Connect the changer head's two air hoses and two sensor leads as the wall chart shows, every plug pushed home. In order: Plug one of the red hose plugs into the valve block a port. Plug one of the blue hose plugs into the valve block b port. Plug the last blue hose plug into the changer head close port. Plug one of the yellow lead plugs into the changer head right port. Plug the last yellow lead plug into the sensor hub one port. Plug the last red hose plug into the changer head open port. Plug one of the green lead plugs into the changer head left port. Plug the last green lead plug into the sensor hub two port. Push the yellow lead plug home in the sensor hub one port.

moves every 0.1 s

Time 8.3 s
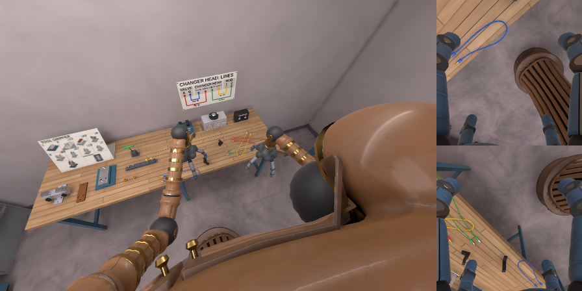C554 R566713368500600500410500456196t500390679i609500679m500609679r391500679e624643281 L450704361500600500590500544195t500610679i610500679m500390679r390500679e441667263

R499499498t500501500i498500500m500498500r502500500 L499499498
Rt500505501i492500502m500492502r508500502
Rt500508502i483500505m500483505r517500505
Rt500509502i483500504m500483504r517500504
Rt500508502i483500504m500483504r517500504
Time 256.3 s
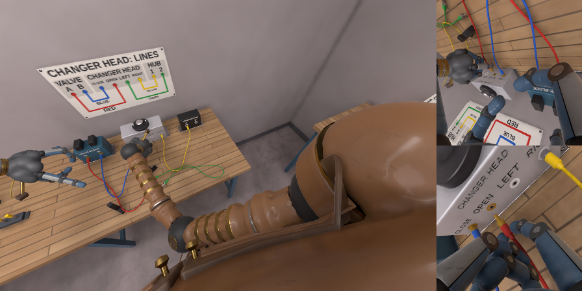C554 R378691381471574560532567433000t500528637i515500682m500476592r485500681e468647261 L329651329539579548450561439026t500523663i646500657m500477663r359500662e330592194

R502498500 L502498500
R502498500
hold
hold
R499497502497503499500
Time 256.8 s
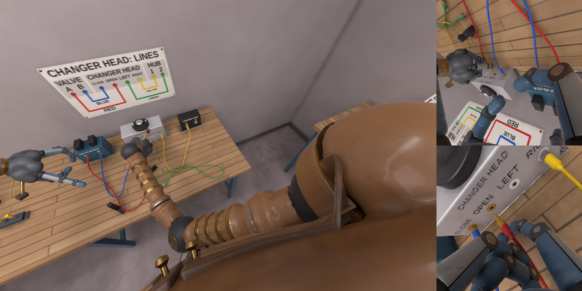C554 R378691381471574560532567433000t500528637i515500682m500476591r485500681e468647261 L330651329539579548450561439026t500523663i646500657m500477663r359500662e330592194

R497496505494506497500
R497496506496505498500e479479509 L501499500
R499498505e486485503
R499498503e490489502
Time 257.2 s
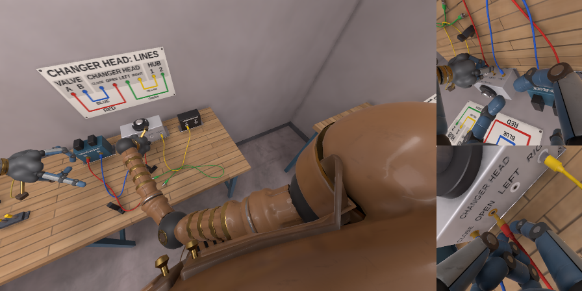C554 R377690384477578558529562427000t500528637i515500682m500476592r485500681e461640263 L330651329539579548450561439026t500523663i646500657m500477663r359500662e330592194

R500498502500500500500e492490502
hold
R501499500
hold
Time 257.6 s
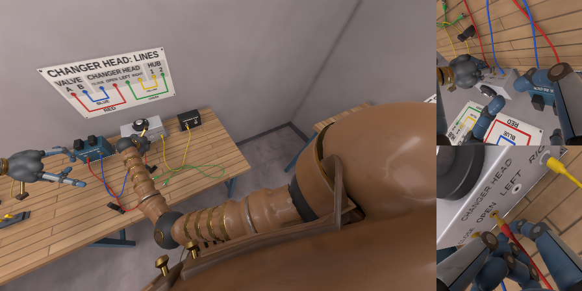C554 R377690384477578558529562427000t500528637i515500682m500476592r485500681e460638263 L330651329539579548450561439026t500523663i646500657m500477663r359500662e330592195

hold
R501499501
R501499502e493492502
R500498503e490488501
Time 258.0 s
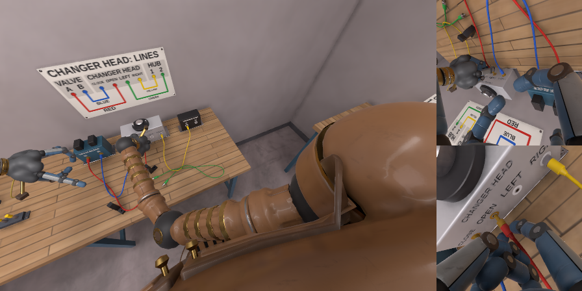C554 R377690385477578558529562427000t500528636i515500682m500476592r485500681e459637263 L330651329539579548450561439026t500523663i646500657m500477663r359500662e330592194

R499498503e490487502
R500499504e489486503
R499498504e489485502
R500498504e489486503
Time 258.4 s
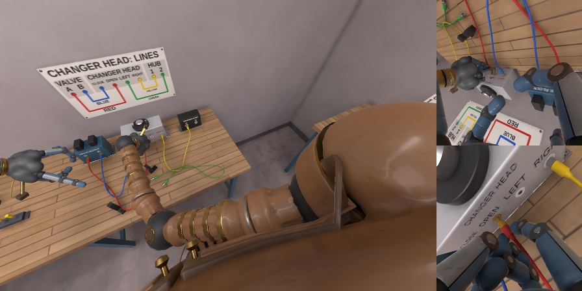C554 R376690387477578557530562427000t500528637i515502681m500476592r485502681e454631262 L330651329539579548450561439026t500523663i646500657m500477663r359500662e330592195

R500498504e491488503
Re494492504
hold
R501499501
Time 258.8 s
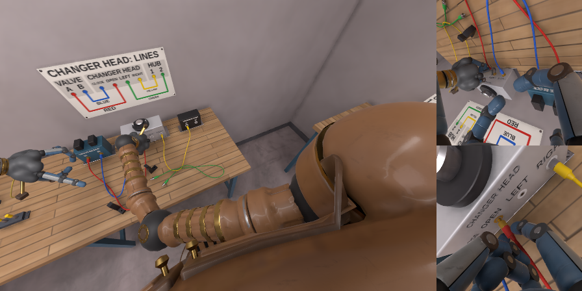C554 R375690388477579557530562427000t500528636i515502681m500476592r485503681e452628262 L330651329539579548450561439026t500523663i646500657m500477663r359500662e330592195

hold
hold
Rt500507487i507500501r494500501
Rt500507486r493500501
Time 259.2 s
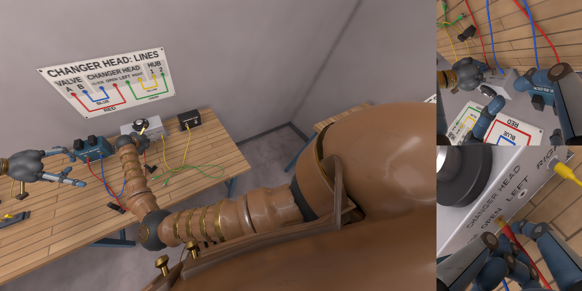C554 R375690388477578558529562427000t500528637i517502682m500476592r483503681e452628262 L330651329539579548450561439026t500523663i646500657m500477663r359500662e330592195

Ri507500501r493500501
Rt500506485i506499500r493499500
Ri505499500r495498500
Ri504498499r496498499
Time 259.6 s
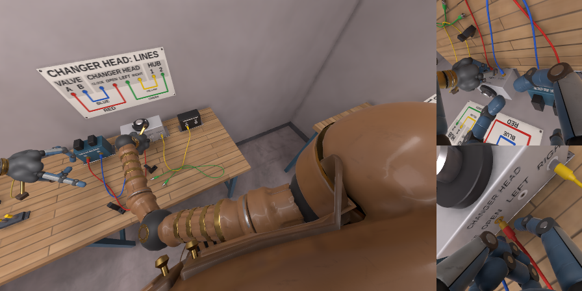C554 R375690388477578558529562427000t500527636i524501682m500476592r476502681e452628262 L330651329539579548450561439026t500523663i646500657m500477663r359500662e330592194

Rr499498498
Rt500507486i501499498
Ri499500498
hold
hold
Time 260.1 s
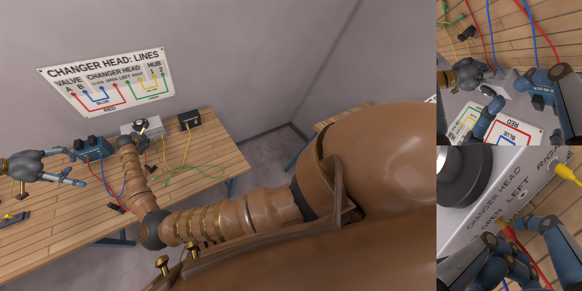C554 R375690388477578558529562427000t500528637i525500679m500476592r475500679e452628262 L330651329539579548450561439026t500523663i646500657m500477663r359500662e330592194

R504501496501498501500e505508499
R506502493503496501500e512517494
R507502492504496502500e516521493
R505501492504496502500e515519494
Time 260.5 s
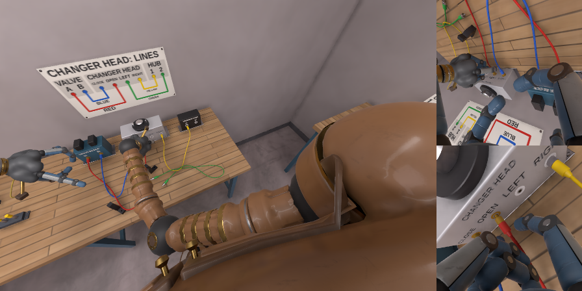C554 R377691385472575560532566432000t500528636i524500679m500476592r475500679e457634259 L330651329539579548450561439026t500523663i646500657m500477663r359500662e330592195

R504501495e509511498
Rt500507487e502502501
R501499500
hold
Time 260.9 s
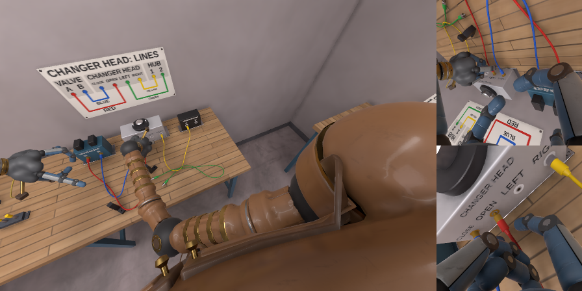C554 R377691384471575560532567433000t500528637i524500679m500476592r475500679e460637258 L330651329539579548450561439026t500523663i646500657m500477663r359500662e330592195

Ri493500500r507500500
Rt500506486
Rt500506485i493500500r507500500
Ri491500498r509500498
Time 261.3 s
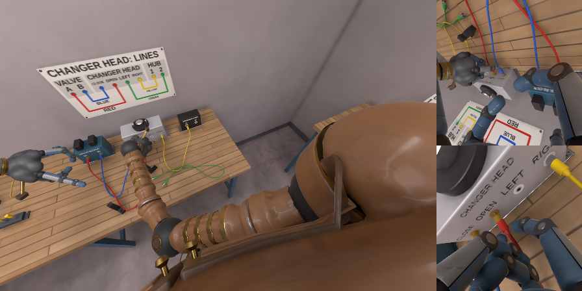C554 R377691384471575560532567433000t500528636i517500680m500476591r482500680e459637258 L330651329539579548450561439026t500523663i646500657m500477663r359500662e330592195

Ri490500497r510500497
Ri489500496r511500496
Rt500507486i491500496r512500495
Ri488499493r513500493
Ri486499492
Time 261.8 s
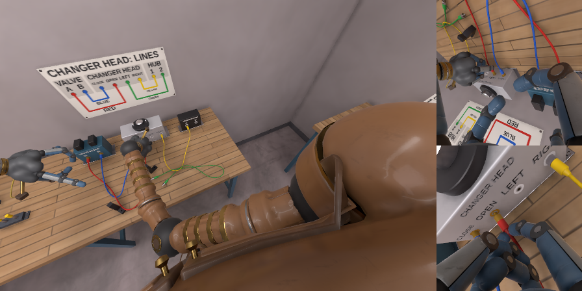C554 R377691384471575560532567433000t500528637i511500678m500476592r488500679e460637258 L330651329539579548450561439026t500523663i646500657m500477663r359500662e330592195

Ri485499491
hold
Ri485498491
Rt500506488
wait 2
R501497500
R501496501
R500497502
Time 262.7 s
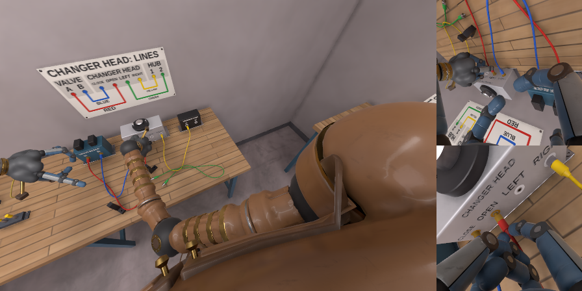C554 R377690385471575560532567433000t500527637i511501678m500476592r489501679e459637258 L330651329539579548450561439026t500523663i646500657m500477663r359500662e330592195

R499498503
R499498504
R499498505
R499498506
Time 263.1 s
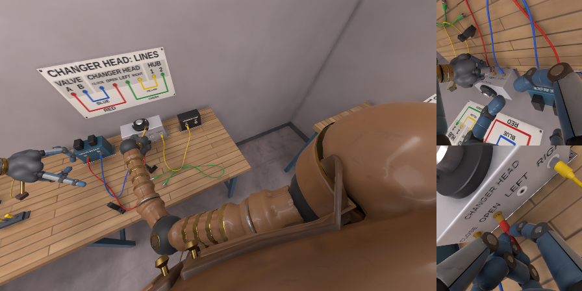C554 R376690386472575560533566433000t500528637i511503678m500476592r489503679e458636259 L329651329539579548450561439026t500523663i646500657m500477663r359500662e330592195

R499498507
R499498508
R498498509501500501500
R498498509t500507486i487491493
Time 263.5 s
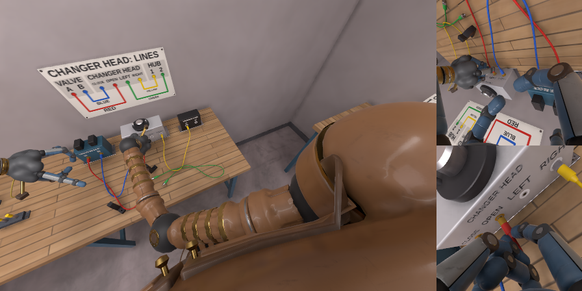C554 R375689388471575560533566433000t500527637i511507678m500476593r488507678e457635261 L329651329539579548450561439026t500523663i646500657m500477663r359500662e330592195

R498498509t500506488i486489492
R498499509i485489491
Rt500506488
hold
Rt500507486
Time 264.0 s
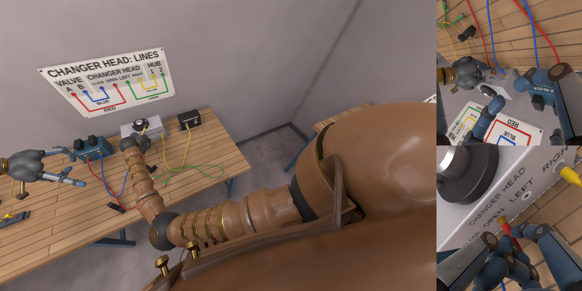C554 R374689388471575560533566433000t500528637i511506678m500476592r488506678e457635262 L329651329539579548450561439026t500523663i646500657m500477663r359500662e330592196

hold
R501500503
R503500501
R503501499
R503501497
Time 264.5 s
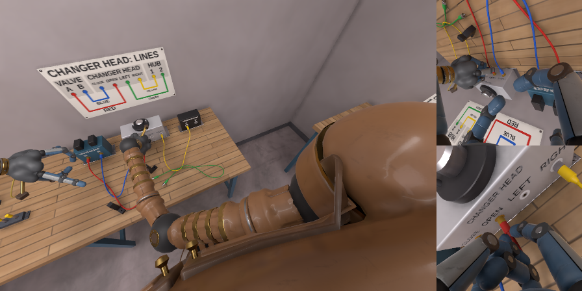C554 R375690387471575560532567433000t500528637i511503678m500476592r488503678e458636261 L329651329539579548450561439026t500523663i646500657m500477663r359500662e330592195

R503500497
R503500498i489498494
Rt500506485i487499493
hold
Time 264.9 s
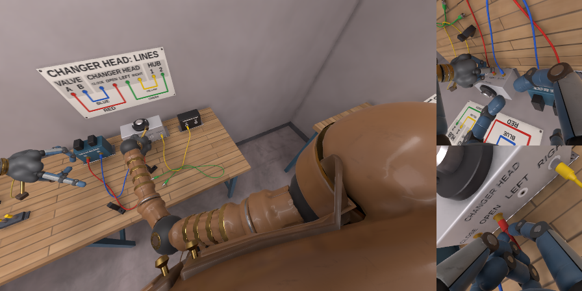C554 R376690386471574560532567433000t500528636i511500678m500476593r488500679e459636259 L330651329539579548450561439026t500523663i646500657m500477663r359500662e330592195

Rt500506488i486500491
Ri485500491
Ri507500501r493500501
hold
Rt500507486i507500501r493500501
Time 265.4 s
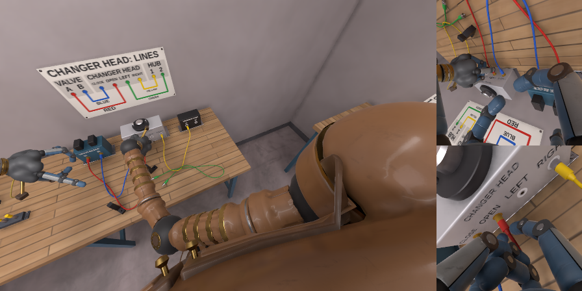C554 R376690386471574560532567433000t500528637i516500678m500476592r483500679e459637259 L330651329539579548450561439026t500523663i646500657m500477663r359500662e330592195

Rt500507485i507500501r493500501
Ri507500500r493500500
Rt500506488i507500500r493500500
Ri507500500r493500500
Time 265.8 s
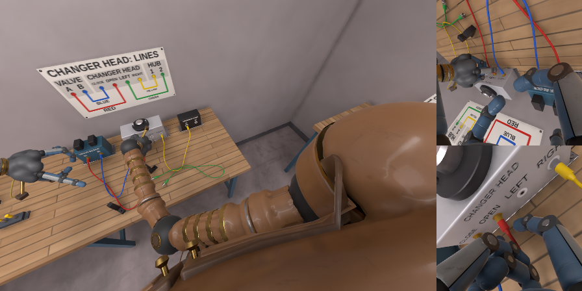C554 R376690386471574560532567433000t500528637i524500679m500476593r475500679e459637259 L330651329539579548450561439026t500523663i646500657m500477663r359500662e330592195

Ri507500500r494500499
Rt500506488
Rr498500500
hold
hold
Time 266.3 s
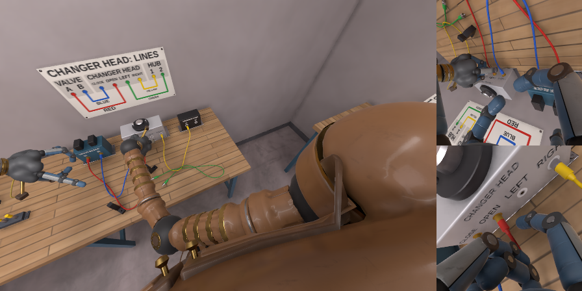C554 R376690386471574560532567433000t500528637i529500679m500476593r471500679e459637259 L330651329539579548450561439026t500523663i646500657m500477663r359500662e330592195

R503489495t500507487
R505477491t500507486e501500494
R507468487e504504494
R509463486t500506485e506506495
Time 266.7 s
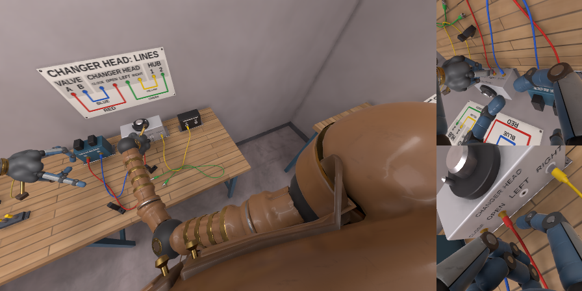C554 R378682383471574560532567433000t500528637i529500679m500476592r470500679e460638256 L330651329539579548450561439026t500523663i646500657m500477663r359500662e330592195

R510458486e505506497
R510456486e504506501
R511456488e504505505
R512456491t500507486e502504509
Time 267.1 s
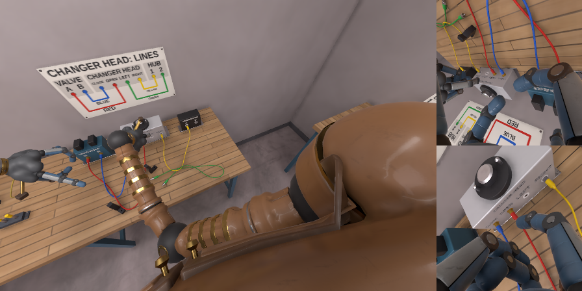C554 R382663377471574561532567433000t500527636i529500679m500476592r470500679e464641255 L330651329539579548450561439026t500523663i646500657m500477663r359500662e330592195

R513456493t500507487e501503513
R512457493e500502516
R511462494t500507486e499500516
R509468495t500507485e497499514
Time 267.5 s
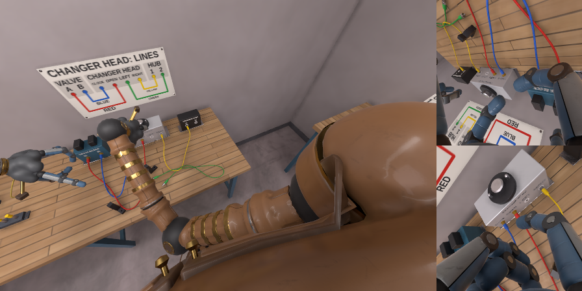C554 R386645373471574561532567433000t500528637i529500679m500476592r470500679e465644260 L329651329539579548450561439026t500523663i646500657m500477663r359500662e330592195

R507475496e496497509
R505483496500501500500e495495504
R503490498
R502496499
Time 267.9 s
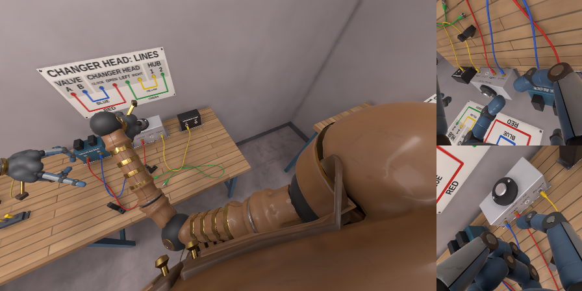C554 R388637372471574561532567433000t500528636i529500679m500476592r470500679e464643262 L329651329539579548450561439026t500523663i646500657m500477663r359500662e330592195

Rt500507487
hold
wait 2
R510498499498501504500t500506485 L510500499499496501500t500499500m500502499
R519499498497503508500e505504492 L519502499497491502500t500497498i498500502m500505497r497500498
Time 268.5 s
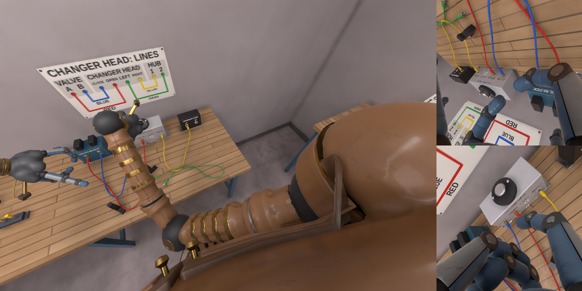C554 R391637372469574560528567431000t500528636i529500679m500476591r470500679e465643261 L332652329536580548452560436025t500522662i646500658m500478663r359500662e331591194

R527501496496505511500 L527502498496487503500t500499500i499500500m500502499r495500496
R531501494495507514500 L531502498495485503500m500499501
R533502493495508515500 L533504498494484503500i502500498e497482498
R533503493495508515500t500507486 L533505499494483503500e496481505
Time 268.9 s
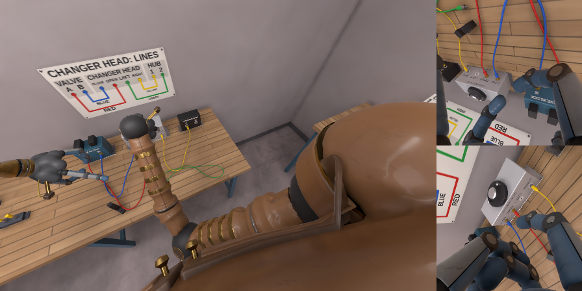C554 R403638369460570559506566425000t500527636i529500679m500476592r470500679e472650256 L344654328520585548467552421023t500521662i642500661m500479663r356500659e329585191

R532504494495507516500 L533505499494483503500r498500498e495483510
R532504493496507516500 L533505498494483502500i505500496
R532503493496508515500 L533504499493483501500
R532502492497508515500 L533504498493483501500i502500498
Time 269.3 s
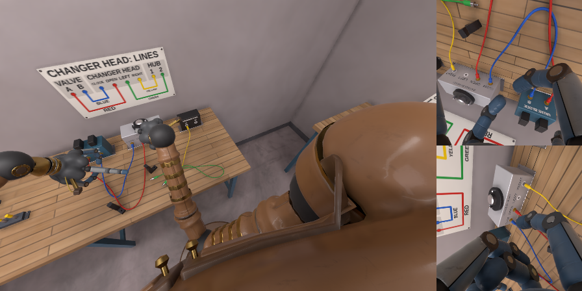C554 R417639366450562560481560422000t500528637i530500679m500476592r471500679e485659251 L358656328505590543488543411023t500521662i646500657m500478663r356500659e327579197

R533504492498508516500 L534505499493484501500
R532504493498508515500 L533505499493484500500
R526502496498506512500 L526503499495487500500e498501527
R519503497498504508500e533513504 L518502499496491500500e499500520
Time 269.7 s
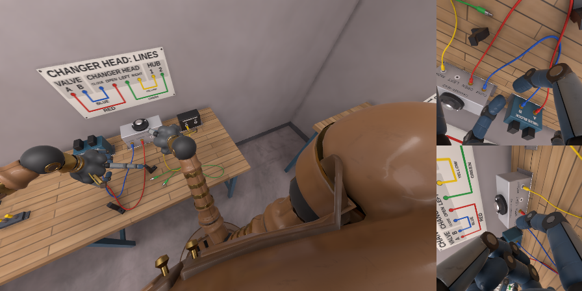C554 R428640364444552564461551424000t500528636i530500679m500476592r471500679e505670249 L369659327496593535508536407024t500521662i646500657m500478663r356500659e325580209

R516503497499503506500t500507486e535513510 L513502499497493500500
R516501497500503506500t500507487e529510504 L514502499497494499500
R521501500499502506500e520505495 L518502499496492499500
R531503506499500505500t500507486e515502491 L522502499496489499500
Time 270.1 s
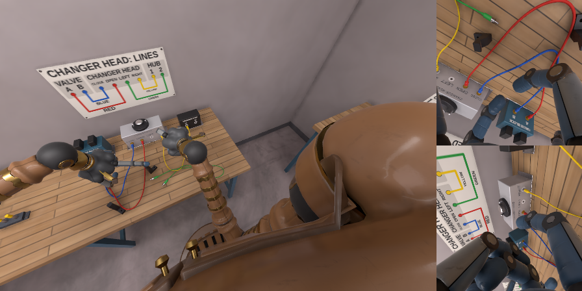C554 R437640364441547566453547425000t500528637i530500679m500476592r471500679e519674251 L376660327494595530521530407024t500521662i646500657m500478663r356500659e326582217

R539504513499499504500t500506485e510501491 L526503499495488499500
R542503520499496501500e512505513 L529505499494486499500
R543503528499493496500e522510542 L531506499494484498500
R542504532499491493500e534512561 L532507500494484497500
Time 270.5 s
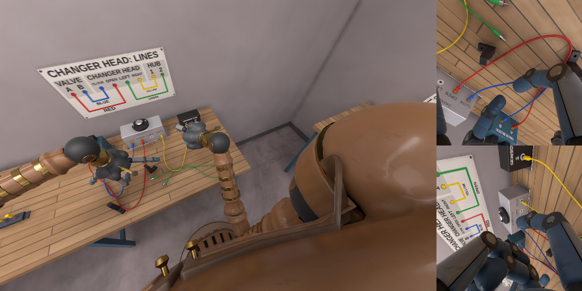C554 R454642374437549561460546421000t500527636i530500679m500476592r471500679e525676255 L388663326491598520543522412024t500521662i646500657m500478663r356500660e327586231

R540503533500490491500 L531509500494485497500
R539502532500490491500t500507486 L531511498494485497500
R539501532500490491500 L531513498494484497500
R539502532501489490500 L531515498495484496500e513520526
